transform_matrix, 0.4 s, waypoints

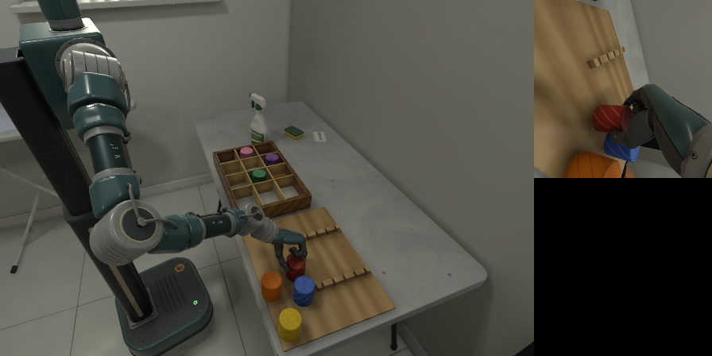R 391 -485 70, 2 -49 -87, 100 1 1, 28, tips 15 17 124, 15 76 125, 6 43 70, -10 41 62, -21 39 57. Base. Camera 47 -879 815, 41 66 -63, 85 -53 0
matrix: -0.005 1.000 0.018 0.391 0.869 0.013 -0.494 -0.485 -0.495 0.013 -0.869 0.070; gripper: 0.028; thumb: 0.015 0.017 0.124; index: 0.015 0.076 0.125; middle: 0.006 0.043 0.070; ring: -0.010 0.041 0.062; little: -0.021 0.039 0.057
base: 0.000 0.000 0.000

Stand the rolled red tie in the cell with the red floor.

matrix: -0.005 1.000 0.019 0.392 0.869 0.014 -0.495 -0.486 -0.495 0.014 -0.869 0.132; gripper: 0.026; thumb: 0.015 0.018 0.124; index: 0.015 0.074 0.125; middle: 0.006 0.043 0.071; ring: -0.010 0.041 0.063; little: -0.021 0.039 0.058
